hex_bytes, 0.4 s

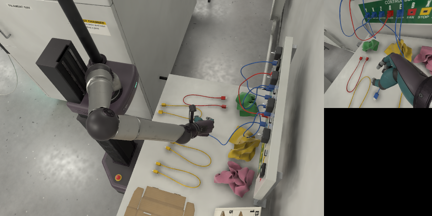R 27 1123 600, -12 67 74, 96 27 -10, 19, tips 15 23 124, 15 71 125, 6 43 74, -10 40 66, -21 39 59. Base. Camera 1276, -12 85 51, 99 14 0

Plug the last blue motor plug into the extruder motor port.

6F87BE919B0679F3A4CD6800800800800800800800800800800800800800800800800800800
